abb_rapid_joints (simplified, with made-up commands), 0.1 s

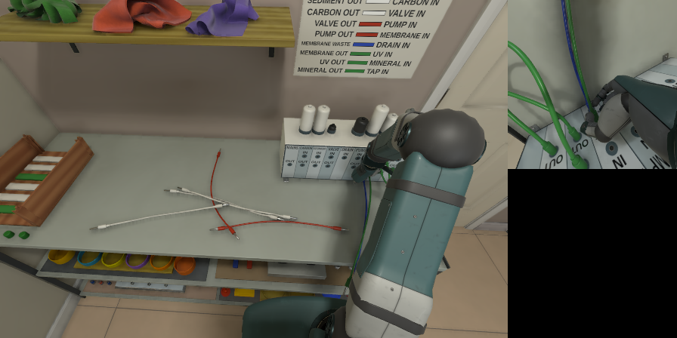R joints 22 39 100 18 -130, 609 -256 881, 45 -68 -58, 1 66 -76, 8, tips 18 31 106, 18 63 107, 6 44 69. Torso joints 609. Base. Head 2 48. Camera 18 176 1559, 67 2 -74, 4 -100 0
MoveAbsJ [21.6,38.7,100.1,17.9,-129.8], v10, fine, tool0;
g_MoveTo 7.6;
Set_thumb [17.8,30.9,106.2];
Set_index [17.9,62.9,107.2];
Set_middle [6.5,44.1,69.0];
Set_torso [608.9];
Set_base [0.0,0.0,0.0];
Set_head [2.0,48.1];

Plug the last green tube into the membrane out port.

MoveAbsJ [21.6,38.7,100.3,17.3,-129.7], v30, fine, tool0;
g_MoveTo 7.7;
Set_thumb [17.7,31.2,106.3];
Set_index [17.8,63.6,108.2];
Set_middle [6.5,43.9,73.0];
